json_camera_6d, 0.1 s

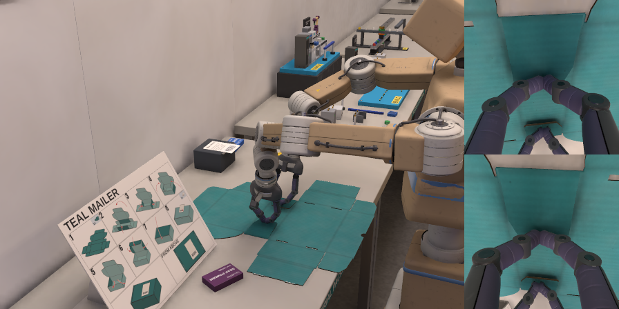R 153 144 1743, -16 96 23, 89 24 -39, 0, tips 0 -7 145, 0 2 145. L 99 188 1644, 4 78 63, -91 -23 35, 0, tips 0 7 146, 0 -3 146. Base. Camera 1662, -3 -92 -40
{"right": {"position": [0.153, 0.144, 1.743], "rotation": [0.430, -0.142, 0.892, 0.888, 0.245, -0.389], "gripper": 0.000, "thumb": [0.000, -0.007, 0.145], "index": [0.000, 0.002, 0.145]}, "left": {"position": [0.099, 0.188, 1.644], "rotation": [-0.417, 0.583, -0.698, -0.908, -0.231, 0.349], "gripper": 0.000, "thumb": [0.000, 0.007, 0.146], "index": [0.000, -0.003, 0.146]}, "base": [0.000, 0.000, 0.000]}

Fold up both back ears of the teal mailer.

{"right": {"position": [0.153, 0.146, 1.743], "rotation": [0.430, -0.142, 0.892, 0.888, 0.245, -0.389], "gripper": 0.000, "thumb": [0.000, 0.017, 0.131], "index": [0.000, -0.031, 0.122]}, "left": {"position": [0.100, 0.191, 1.644], "rotation": [-0.416, 0.583, -0.698, -0.908, -0.232, 0.348], "gripper": 0.000, "thumb": [0.000, -0.018, 0.131], "index": [0.000, 0.030, 0.122]}, "base": [0.000, 0.000, -0.001]}
